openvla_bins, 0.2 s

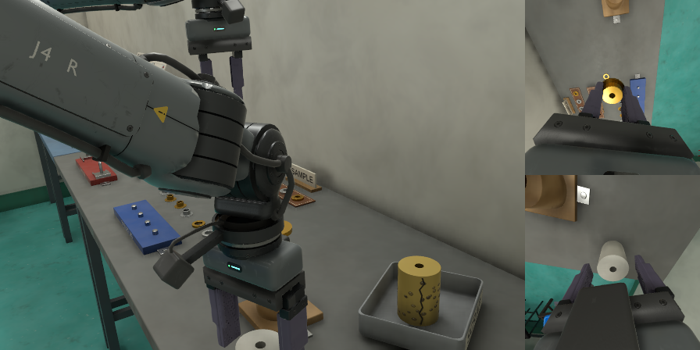R -3 182 525, 8 94 33, 78 15 -61, 78. L -61 -124 789, 7 94 33, -98 13 -15, 34. Base. Camera 417, -7 -94 -33

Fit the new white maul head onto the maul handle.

130 144 133 128 128 128 212 128 128 128 128 128 128 66 128 128 128
